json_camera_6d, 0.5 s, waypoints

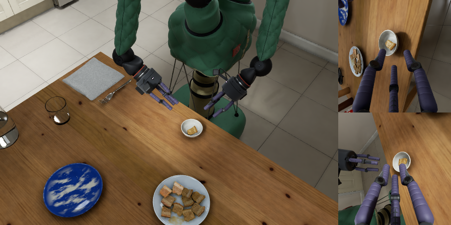R 11 -33 1128, 71 68 20, -62 73 -30, 23. L 162 -13 1188, -67 63 40, 4 -51 86, 42. Camera 1000, 0 -63 -78
{"right": {"position": [0.011, -0.033, 1.128], "rotation": [0.352, -0.090, -0.932, -0.616, 0.727, -0.303], "gripper": 0.023}, "left": {"position": [0.162, -0.013, 1.188], "rotation": [-0.742, -0.592, -0.313, 0.040, -0.505, 0.862], "gripper": 0.042}}

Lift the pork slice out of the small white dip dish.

{"right": {"position": [-0.019, -0.005, 1.060], "rotation": [-0.084, 0.146, -0.986, -0.762, 0.629, 0.158], "gripper": 0.023}, "left": {"position": [0.134, 0.015, 1.179], "rotation": [-0.742, -0.593, -0.312, 0.036, -0.501, 0.865], "gripper": 0.042}}
